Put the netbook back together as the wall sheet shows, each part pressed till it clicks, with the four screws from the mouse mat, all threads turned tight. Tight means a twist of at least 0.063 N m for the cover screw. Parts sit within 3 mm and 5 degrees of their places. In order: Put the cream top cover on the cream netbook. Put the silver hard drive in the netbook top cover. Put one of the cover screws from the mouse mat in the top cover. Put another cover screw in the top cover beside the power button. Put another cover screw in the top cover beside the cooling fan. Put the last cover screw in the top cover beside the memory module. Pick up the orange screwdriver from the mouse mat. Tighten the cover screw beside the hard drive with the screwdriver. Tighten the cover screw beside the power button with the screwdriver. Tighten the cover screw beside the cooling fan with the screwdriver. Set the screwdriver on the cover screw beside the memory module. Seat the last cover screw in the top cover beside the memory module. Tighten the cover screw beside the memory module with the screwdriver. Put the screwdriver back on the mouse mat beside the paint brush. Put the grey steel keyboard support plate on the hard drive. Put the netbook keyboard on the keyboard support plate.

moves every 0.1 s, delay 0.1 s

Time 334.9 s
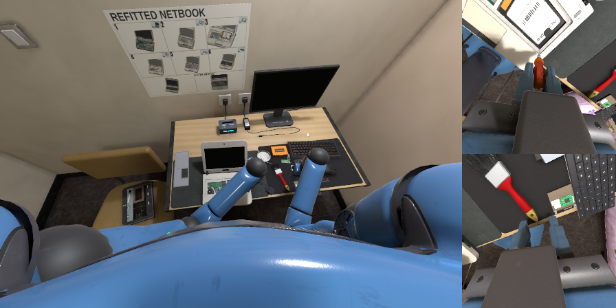C560 R581691320499600499599501489033e550651249 L520688308500600500574500568019e461647256 E495560

L500500500500445500500
L500500500500446500500
L500500500500446500500
L500500500501449500500
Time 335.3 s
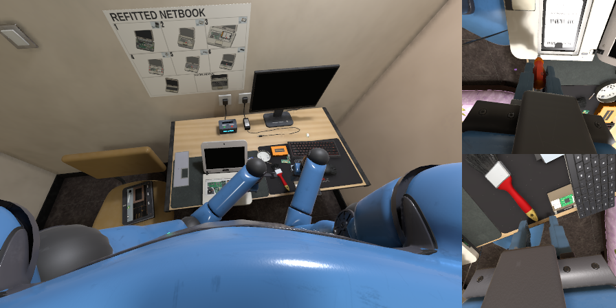C560 R581691320499600499599501489033e550651249 L520688308500600500499500600019e461647257 E495560

L500500500501468500500
L500499500500489500500
hold
hold
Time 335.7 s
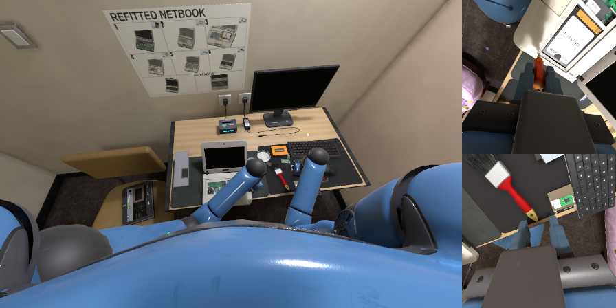C560 R581691320499600499599501489033e550651249 L520688308500600500451500587019e461647257 E495560

L499502499
L499504499
L500504499
L500503499
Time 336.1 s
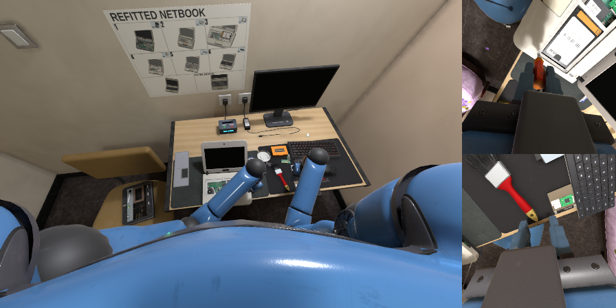C560 R581691320499600499599501489033e550651249 L520689308500600500452500587019e461647256 E495560

hold
L500502500
hold
hold
hold
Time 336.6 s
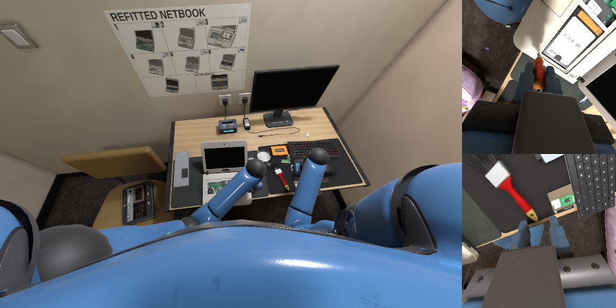C560 R581691320499600499599501489033e550651249 L520689308500600500452500587019e461647256 E495560

hold
L499500499
L499498499
hold
L500499500
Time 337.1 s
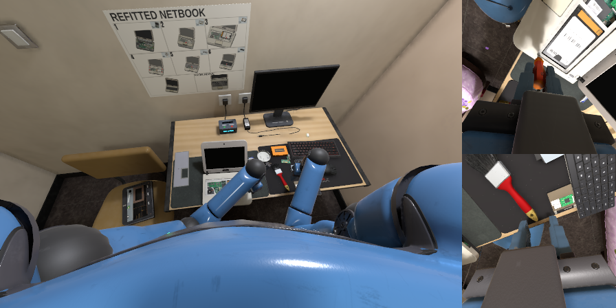C560 R581691320499600499599501489033e550651249 L520689307500600500452500588019e461648256 E495560

L501501501
L500502500
L500502500
hold
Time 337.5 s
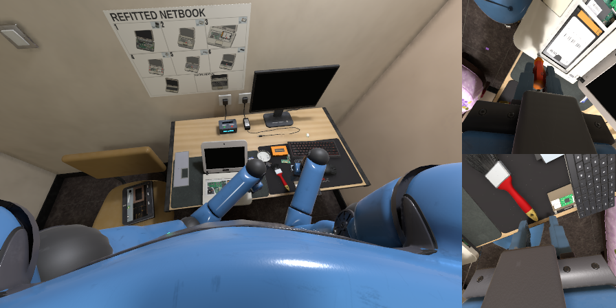C560 R581691320499600499599501489033e550651249 L520689308500600500452500588019e461647256 E495560

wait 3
L500500500
L500498500
hold
hold
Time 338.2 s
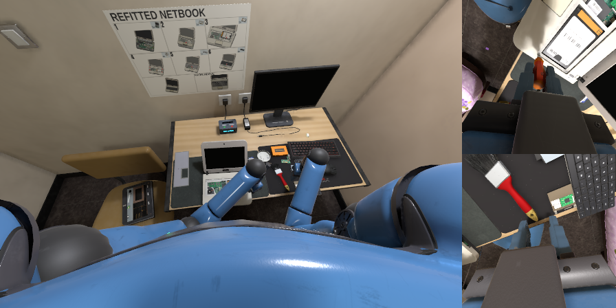C560 R581691320499600499599501489033e550651249 L520689308500600500452500588019e461647256 E495560

L500501500
L500503500
hold
hold
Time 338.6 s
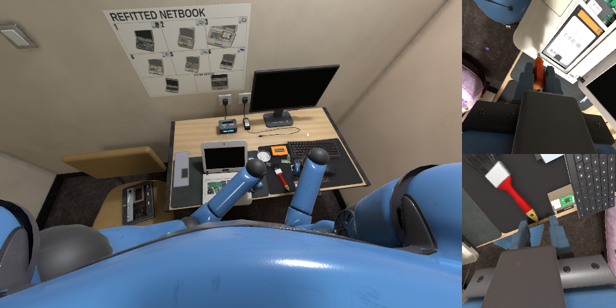C560 R581691320499600499599501489033e550651249 L520689308500600500452500588019e461647257 E495560

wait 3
L499503500
L499504500500504500500
L500504500500523500500
L500504500500543500500
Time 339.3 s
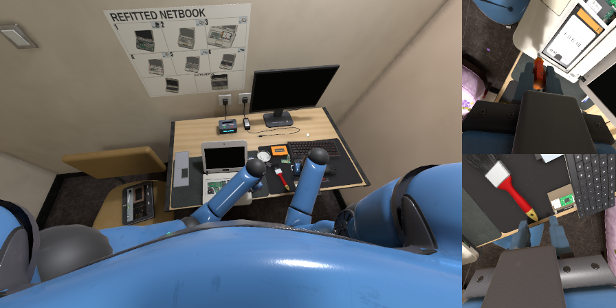C560 R581691320499600500599501489033e550651249 L520690308500600500458500591019e461647257 E495560

L499504500500553500500
L499504500500555500500
L499504500500555500500
L499504500500556500500
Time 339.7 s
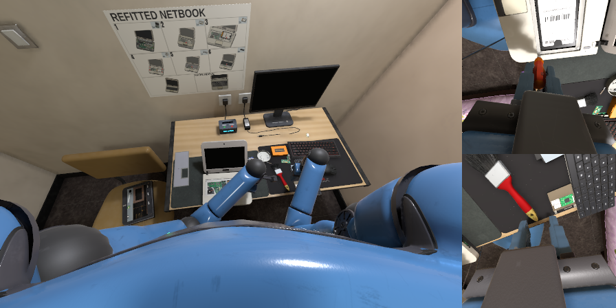C560 R581691320499600499599501489033e550651249 L520689308500600500535500594019e461647257 E495560

L499504500500556500500
L500504500500555501500
L500504500500555501500
L499504500500556500500
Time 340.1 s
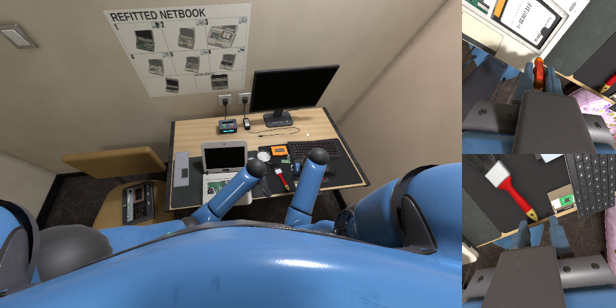C560 R581691320499600499599501489033e550651249 L520690308500600500593500537019e461647257 E495560

L499504500499556500500
L499504500500555500500
L499504500500555500500
L499504500500556500500
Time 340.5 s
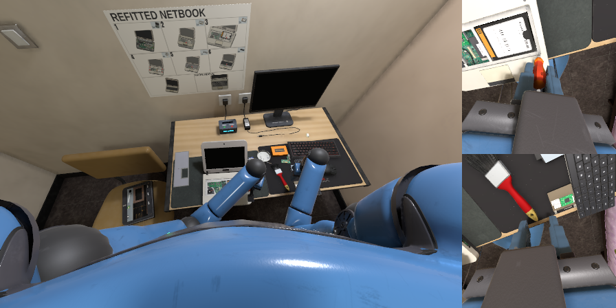C560 R581691320499600499599501489033e550651249 L520690308500600500590500456019e461647257 E495560

L499504500500555501500
L499504500500555501500
L499504500500556500500
L499504500500555500500
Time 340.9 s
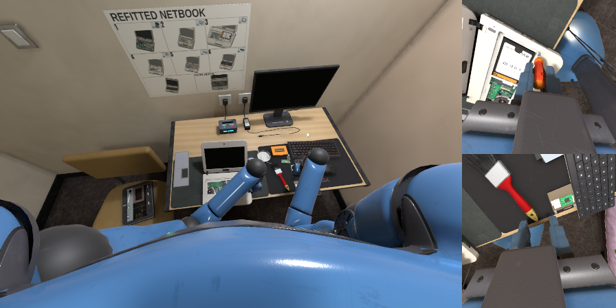C560 R581691320499600500599501489033e550651249 L520690308500600500527500404019e461647257 E495560

L499504500500555500500
L499504500500556500500
L499504500500556500500
L499504500500555500500
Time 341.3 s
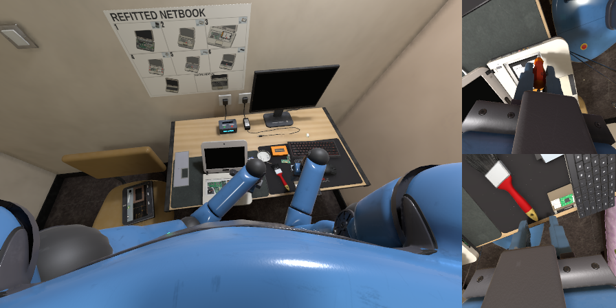C560 R581691320499600500599501489033e550651249 L520690308500600500446500416019e461647257 E495560

L499504500500555500500
L499504500500555500500
L499504500500555500500
L500504500500556500500
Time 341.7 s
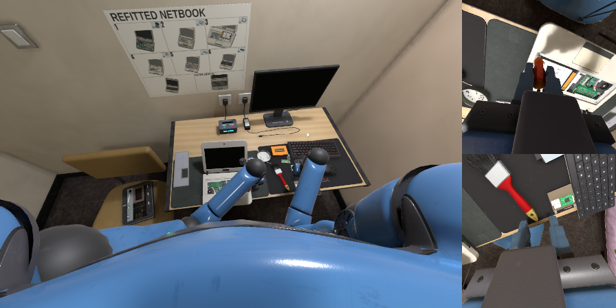C560 R581691320499600499599501489033e550651249 L520690308500600499402500483019e461647257 E495560

L500504500500556500500
L499503500500552500500
L499498500500532500500
L499494500500507500500
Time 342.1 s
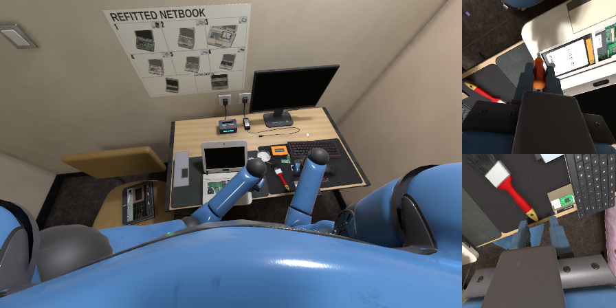C560 R581691320499600499599501489033e550651249 L520689308500600500417500556019e461647257 E495560

L500493500500479500500
L500497499501457500500
L500499499501447500500
L500500500500446500500
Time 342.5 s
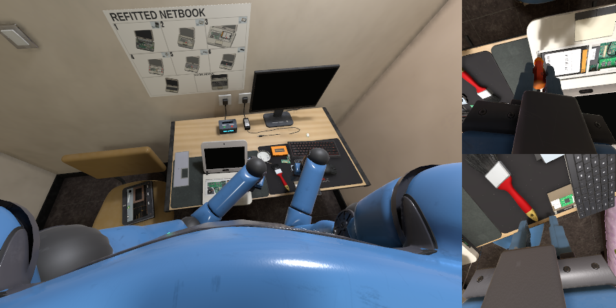C560 R581691320499600499599501489033e550651249 L520688308500600500402500519019e461647257 E495560

L500500501500446500500
L500500500500446500500
L500500500500445500500
L500500500500445500500
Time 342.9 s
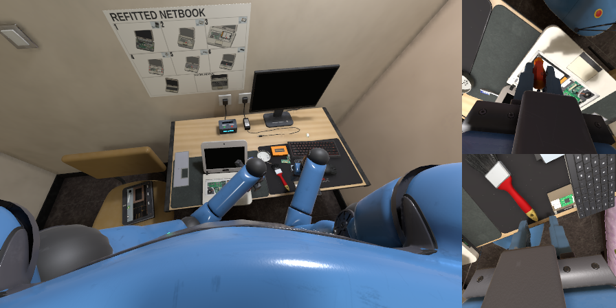C560 R581691320499600499599501489033e550651249 L520688308500600500420500440019e461647256 E495560

L500499500500446500500
L500499499500446500500
L500500500500445501500
L500500500500445501500
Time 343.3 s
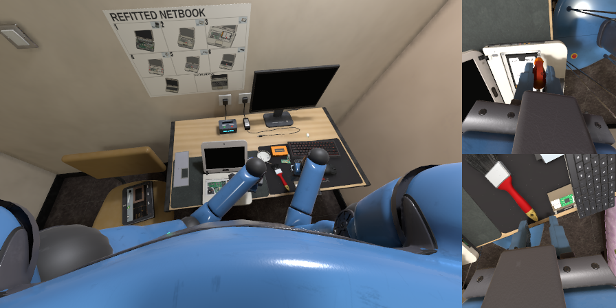C560 R581691320499600499599501489033e550651249 L520688308500600500491500400020e461647257 E495560

L500500500500445500500
L500500499500446500500
L500500500500446500500
L500500500501445500500
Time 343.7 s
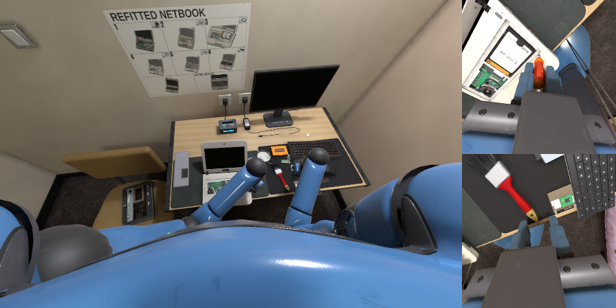C560 R581691320499600499599501489033e550651249 L520688308500600500568500427019e461647257 E495560

L500500500501445500500
L500500500500446500500
L500500500500446500500
L500500500500445500500
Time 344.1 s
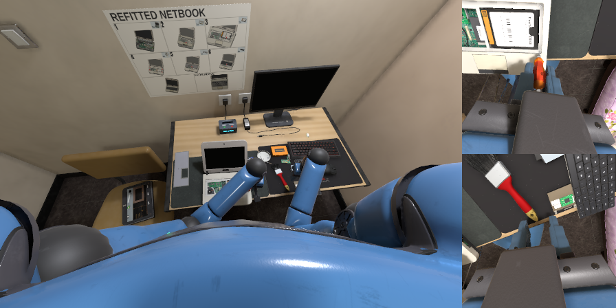C560 R581691320499600499599501489033e550651249 L520688308500600500600500501019e461647257 E495560

L500500500500445500500
L500499500500445500500
L500499499501446500500
L500500499501446500500
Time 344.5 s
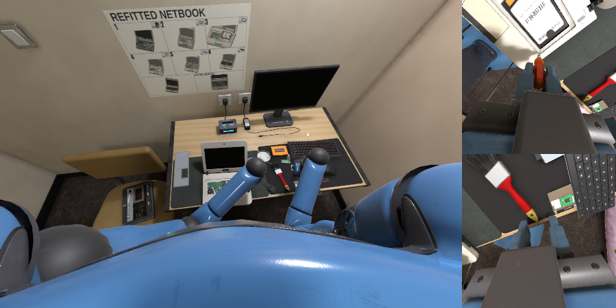C560 R581691320499600499599501489033e550651249 L520688308500600500566500575019e461647257 E495560

L500500500500445500500
L500500500500445500500
L500500500500446500500
L500500500500450500500
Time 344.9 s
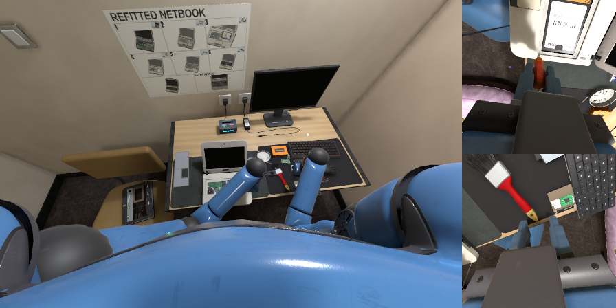C560 R581691320499600499599501489033e550651249 L520688308500600500488500599019e461647257 E495560

L500499500500468500500
hold
hold
L500500500
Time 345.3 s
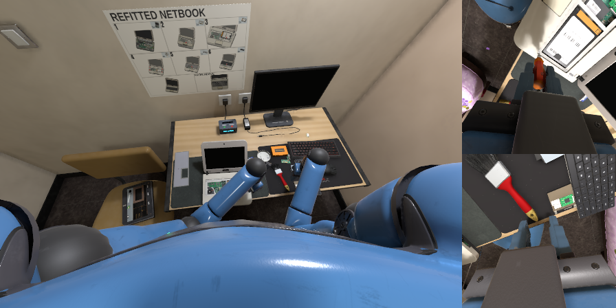C560 R581691320499600499599501489033e550651249 L520688308500600500452500588019e461647257 E495560

hold
L500502500
L500504500
L499504500
L499503500500499500500
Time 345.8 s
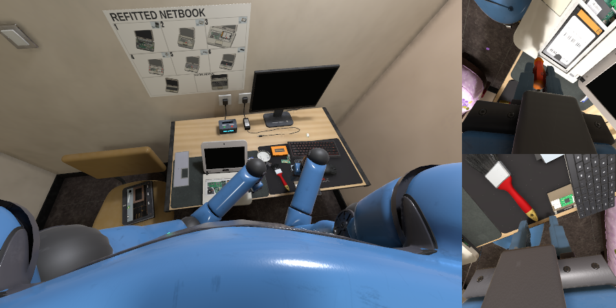C560 R581691320499600499599501489033e550651249 L520689308500600500452500588019e461647257 E495560

L500502500
hold
hold
L500503499
L500504499500504500500
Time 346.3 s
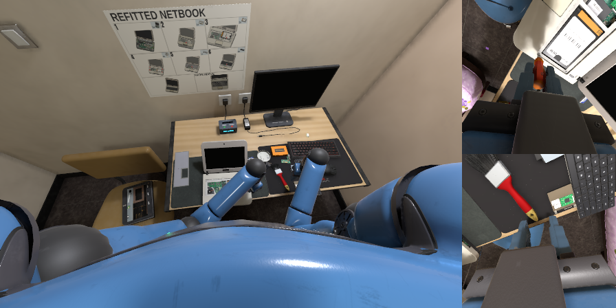C560 R581691320499600499599501489033e550651249 L520690308500600500451500587019e461647257 E495560

L500505499500524500500
L499505500500544500500
L499505500500553500500
L500505500499555500500
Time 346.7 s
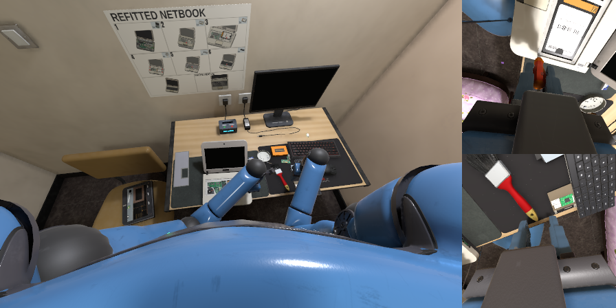C560 R581691320499600500599501489033e550651249 L520690308500600500494500600019e461647257 E495560

L500505500499556501500
L499505499500556500500
L499505499500555500500
L499505499500555500500
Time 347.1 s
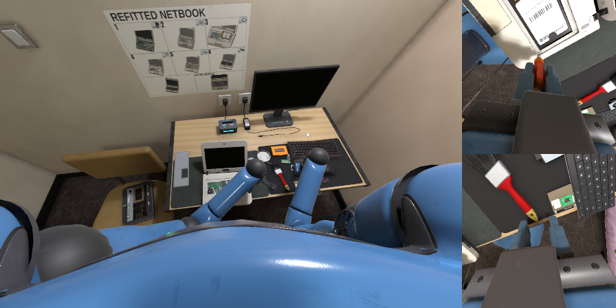C560 R581691320499600499599501489033e550651249 L520690308500600500570500572020e461647257 E495560

L499505500499556500500
L499504500499556501500
L499504500500555501500
L499505500500555500500
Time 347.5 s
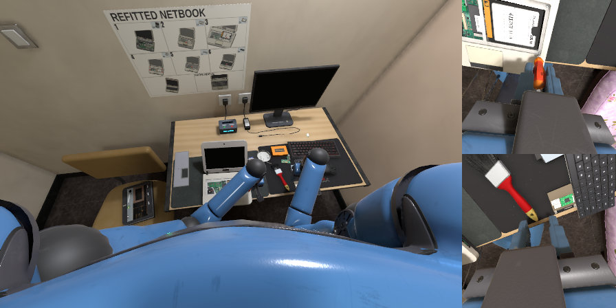C560 R581691320499600499599501489033e550651249 L520690308500600500600500496020e461647257 E495560

L499504500500556500500
L499504499500556501500
L499504500500556501500
L499504500499555501500
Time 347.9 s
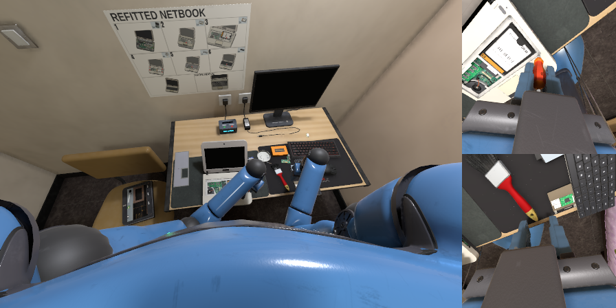C560 R581691320499600500599501489033e550651249 L520690308500600500564500423019e461647257 E495560

L499504500500555501500
L499504500500556500500
L499504500500556500500
L499504500500555500500
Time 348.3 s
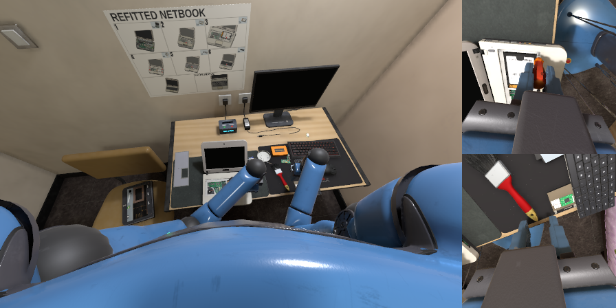C560 R581691320499600500599501489033e550651249 L520690308500600500485500401019e461647257 E495560

L499504500500555500500
L499504500500556500500
L499504500500556500500
L499504500500555500500
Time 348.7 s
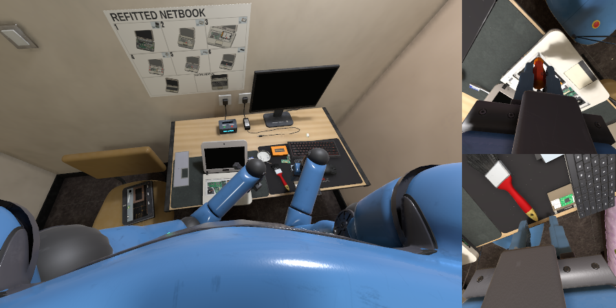C560 R581691320499600499599501489033e550651249 L520690308500600500417500444019e461647257 E495560

L500504500500555500500
L500504500500556500500
L500504500500556500500
L499503500500551500500
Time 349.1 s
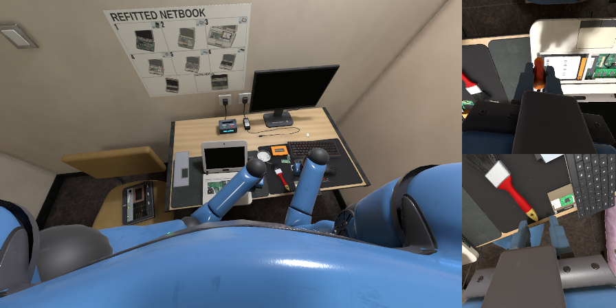C560 R581691320499600500599501489033e550651249 L520690308500600500403500525019e461647257 E495560

L499499500500532500500
L500494500500508500500
L500493500500479500500
L500496499500457500500
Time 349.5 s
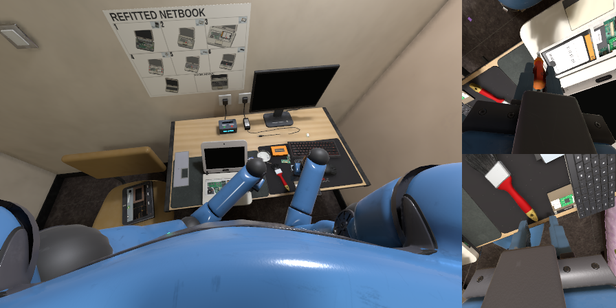C560 R581691320499600499599501489033e550651249 L520688308500600500415500553020e461647256 E495560

L500499499500448500500
L500500500501446500500
L500500500501445501500
L500500500500445500500
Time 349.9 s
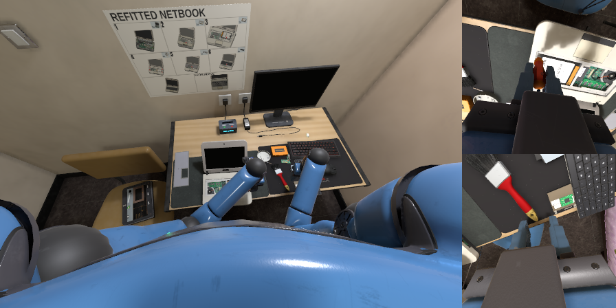C560 R581691320499600499599501489033e550651249 L520688308500600500403500477020e461647257 E495560

L500500500500446500500
L500500500500446500500
L500500500500446500500
L500500500500445500500
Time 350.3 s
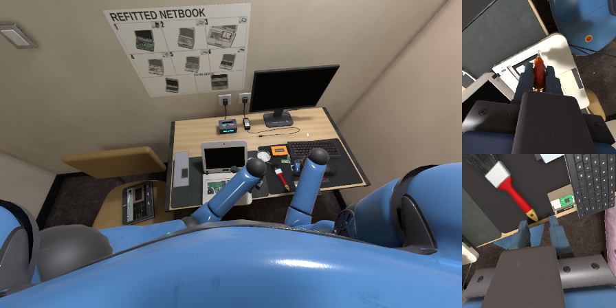C560 R581691320499600499599501489033e550651249 L520688308500600500451500413020e461647257 E495560

L500500500500445500500
L500500500500446500500
L500500500500446500500
L500500500500445500500
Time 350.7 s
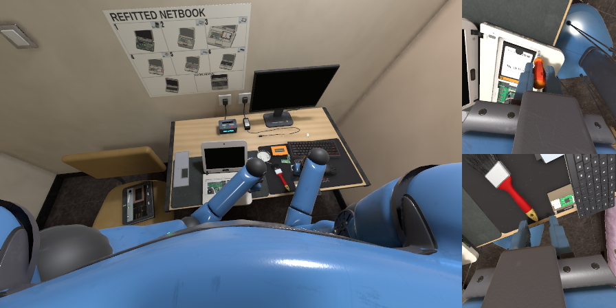C560 R581691320499600499599501489033e550651249 L520688308500600500532500405020e461647257 E495560

L500500500500445500500
L500500500500445500500
L500499499500446500500
L500499499500446500500
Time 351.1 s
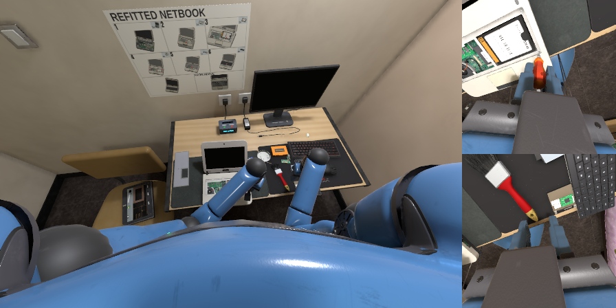C560 R581691320499600499599501489033e550651249 L520688308500600500592500461020e461647257 E495560

L500500500500445501500
L500500500500445501500
L500500500501446500500
L500500500501446500500
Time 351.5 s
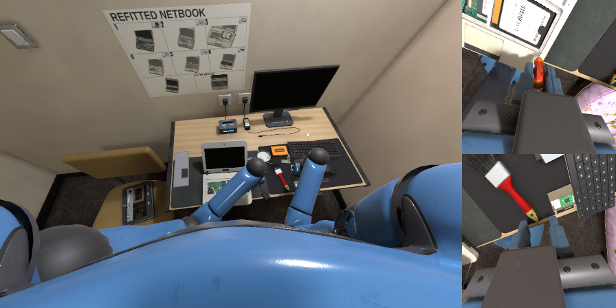C560 R581691320499600499599501489033e550651249 L520688308499600500591501542020e461647257 E495560

L500500500500445500500
L500500500500445500500
L500500500501445500500
L500499500501446500500
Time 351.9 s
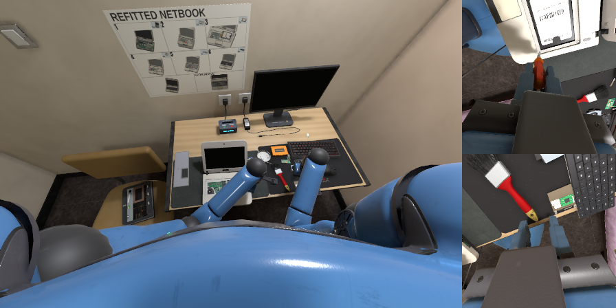C560 R581691320499600499599501489033e550651249 L520688308499600500529500596020e461647257 E495560

L500499499500446500500
L499500500500449500500
L500500500500468500500
L500500500
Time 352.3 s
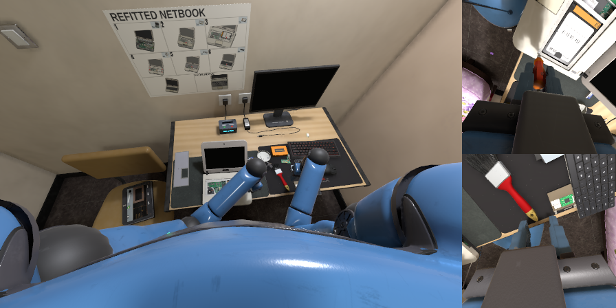C560 R581691320499600499599501489033e550651249 L520688308500600500455500589020e461647257 E495560

hold
L500500500500500500500
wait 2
L500501500
L500502500
L499503500
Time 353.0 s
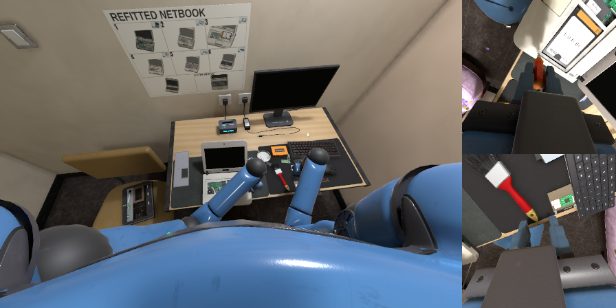C560 R581691320499600499599501489033e550651249 L520689308500600500452500588020e461647257 E495560

L499504500
hold
hold
L500502499
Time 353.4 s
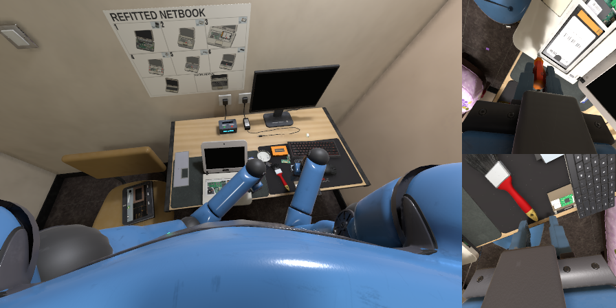C560 R581691320499600499599501489033e550651249 L520690308500600500452500588020e461647257 E495560

L500504499500504500500
L500504500500523500500
L500504500500544500500
L500504500500553500500
